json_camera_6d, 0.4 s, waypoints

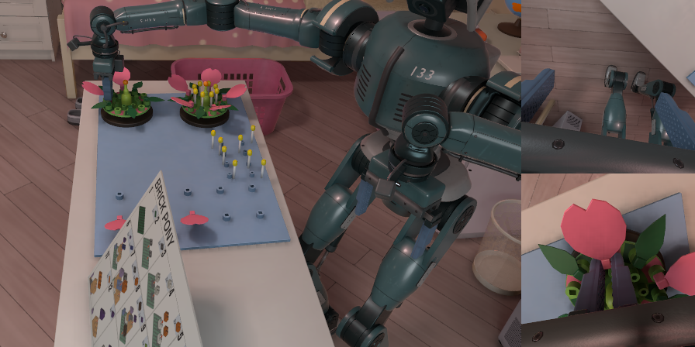R -415 -217 1502, -10 78 61, -6 -62 78, 9. L 210 89 901, -10 78 61, -63 -52 57, 110. Base. Camera 858, 10 -78 -61
{"right": {"position": [-0.415, -0.217, 1.502], "rotation": [-0.992, -0.042, -0.115, -0.064, -0.620, 0.782], "gripper": 0.009}, "left": {"position": [0.210, 0.089, 0.901], "rotation": [-0.766, 0.332, -0.550, -0.635, -0.524, 0.568], "gripper": 0.110}, "base": [0.000, 0.000, 0.000]}

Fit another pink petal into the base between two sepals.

{"right": {"position": [-0.415, -0.219, 1.500], "rotation": [-0.993, -0.033, -0.115, -0.070, -0.621, 0.781], "gripper": 0.023}, "left": {"position": [0.210, 0.089, 0.901], "rotation": [-0.766, 0.332, -0.550, -0.635, -0.524, 0.568], "gripper": 0.110}, "base": [0.000, 0.000, 0.000]}
